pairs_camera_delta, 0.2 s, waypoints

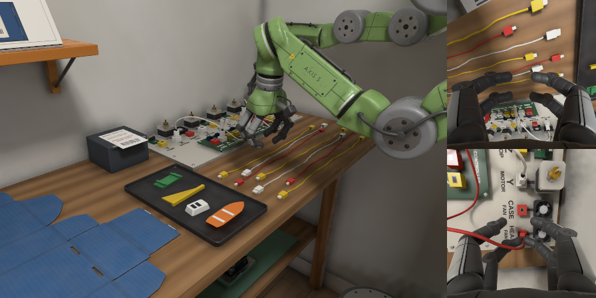R 142 -196 1324, -23 93 30, -76 -36 55, 38, tips 19 -31 146, 18 23 147, -18 10 143, -18 -6 142. L 99 -17 841, -2 83 56, -87 25 -41, 27, tips 19 21 131, 18 -22 131, -18 -21 130, -18 21 131. Base. Camera 416, 1 -91 -41

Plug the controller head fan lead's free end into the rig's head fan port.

R: position x=+1 y=+17 z=+4 rotation rx=-0.4 ry=-0.1 rz=-0.2 grip=-1 thumb thumb_x=+0 thumb_y=+0 thumb_z=+0 index index_x=+0 index_y=-1 index_z=-1 middle middle_x=+0 middle_y=-17 middle_z=-9 ring ring_x=+0 ring_y=+18 ring_z=-10 | L: position x=-1 y=+0 z=+1 rotation rx=-0.1 ry=+0.0 rz=-0.1 grip=+1 index index_x=+0 index_y=+0 index_z=+0 middle middle_x=+0 middle_y=+0 middle_z=+0 ring ring_x=+0 ring_y=+0 ring_z=+0 | base forward=+0 left=+0 turn_left=+0.0
